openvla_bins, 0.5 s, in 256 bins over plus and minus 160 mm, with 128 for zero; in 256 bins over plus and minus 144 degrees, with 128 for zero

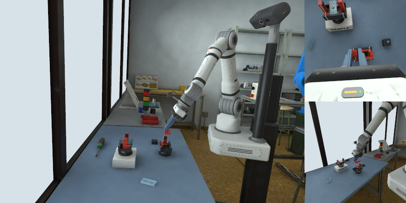R 74 130 1049, -58 80 15, 0 -18 98, 15. Base. Camera 469, 6 -98 -18

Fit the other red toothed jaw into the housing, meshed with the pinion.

127 165 128 128 127 128 0 128 128 128
